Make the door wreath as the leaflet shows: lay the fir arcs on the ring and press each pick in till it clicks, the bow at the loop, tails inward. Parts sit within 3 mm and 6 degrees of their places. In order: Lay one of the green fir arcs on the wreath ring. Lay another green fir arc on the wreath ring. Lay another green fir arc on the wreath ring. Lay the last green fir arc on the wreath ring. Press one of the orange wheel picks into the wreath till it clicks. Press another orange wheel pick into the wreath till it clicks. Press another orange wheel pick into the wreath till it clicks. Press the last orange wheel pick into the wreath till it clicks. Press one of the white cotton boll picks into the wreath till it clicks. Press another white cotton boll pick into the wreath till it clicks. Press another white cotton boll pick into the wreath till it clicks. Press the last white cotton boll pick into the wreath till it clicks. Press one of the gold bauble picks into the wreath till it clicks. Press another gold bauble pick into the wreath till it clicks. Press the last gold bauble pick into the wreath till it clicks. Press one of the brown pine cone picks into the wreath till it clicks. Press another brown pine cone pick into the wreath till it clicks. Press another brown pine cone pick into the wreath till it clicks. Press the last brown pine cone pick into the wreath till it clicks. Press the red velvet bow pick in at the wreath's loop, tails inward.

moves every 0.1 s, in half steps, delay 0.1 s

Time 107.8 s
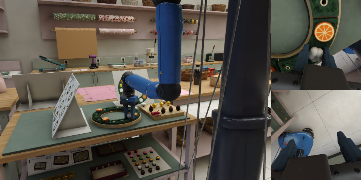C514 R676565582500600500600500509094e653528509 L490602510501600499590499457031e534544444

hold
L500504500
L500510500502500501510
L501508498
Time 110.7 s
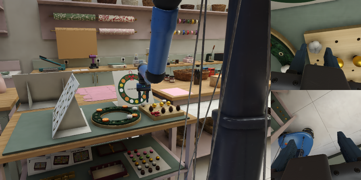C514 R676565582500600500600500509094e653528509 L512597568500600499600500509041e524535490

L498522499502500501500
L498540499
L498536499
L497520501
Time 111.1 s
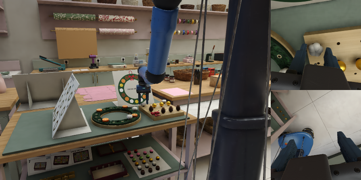C514 R676565582500600500600500509094e653528509 L512601568500600500600500509041e524535489

L498508499
hold
hold
L500500500502500501460
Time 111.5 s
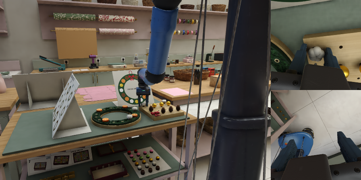C514 R676565582500600500600500509094e653528509 L511604568500600500600500509041e524535490

hold
hold
hold
hold
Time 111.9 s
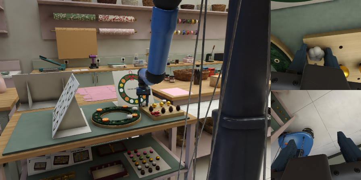C514 R676565582500600500600500509094e653528509 L511604568499600501600500509038e524535489

hold
L501496498
L501484498
L500468500
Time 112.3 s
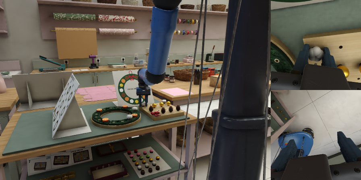C514 R676565582500600500600500509094e653528509 L511604568499600501600500509031e524535489

L500454500
L496448495
L467462477
L436482458
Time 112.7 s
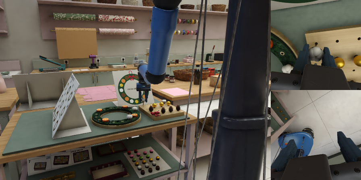C514 R676565582500600500600500509094e653528509 L511595568499600501600501509031e524536488

L416498446
L409506441
L409508442
L409508441
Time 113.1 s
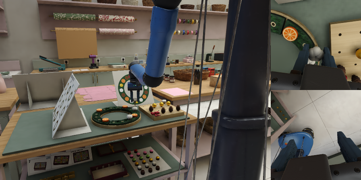C514 R676565582500600500600500509094e653528509 L492593555500600501600500509031e519539479

L410504440
L409500442499502502500
L409496442
L409494442
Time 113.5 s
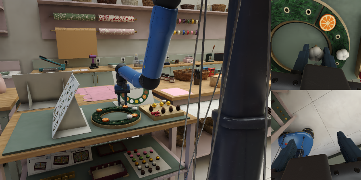C514 R676565582500600500600500509094e653528509 L474594544500600501600500508031e515540475

L409490442
L410488440
L410488440
L414488445
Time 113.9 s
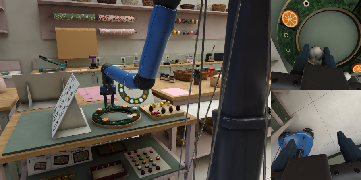C514 R676565582500600500600500509094e653528509 L452592529500600501600500508031e507539472

L433496456
L452504471
L476506485
L493500496500500500500
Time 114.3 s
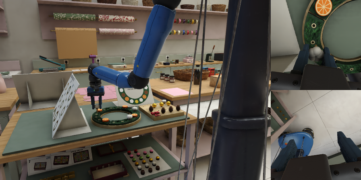C514 R676565582500600500600500509094e653528509 L439592521500600501600500508031e503537472

hold
hold
hold
hold
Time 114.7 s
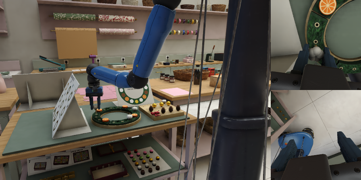C514 R676565582500600500600500509094e653528509 L439592521500600501600500508031e502537472

L499514497
L500528496498502499500
L500536496
L500536500
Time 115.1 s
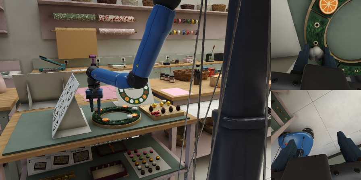C514 R676565582500600500600500509094e653528509 L439596520500600500600500507031e502537471

L500536500
L500532500
L500528500
L500524500
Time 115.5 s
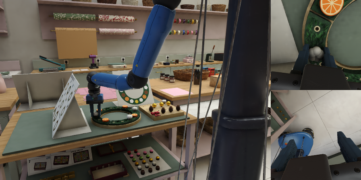C514 R676565582500600500600500509094e653528509 L439603520500600500600500507031e502537472

L501520498
L500518500
L500504500
L501490498
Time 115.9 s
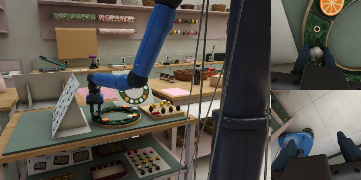C514 R677565582500600500600500509094e653528509 L439604520500600500600500507031e501537472

L501486498
hold
L503490499
hold
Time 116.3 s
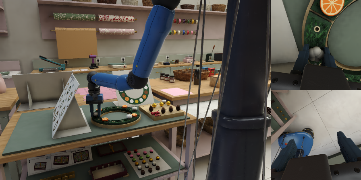C514 R676565583500600500600500509094e653528509 L438603520500600500600500507031e502537471

hold
L500498500501500498500
hold
L500502500
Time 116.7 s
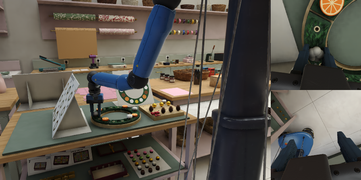C514 R676565582500600500600500509094e653528509 L439603520500600500600500507031e502537471

L501508498500500500510
hold
L503500499500500500500
hold
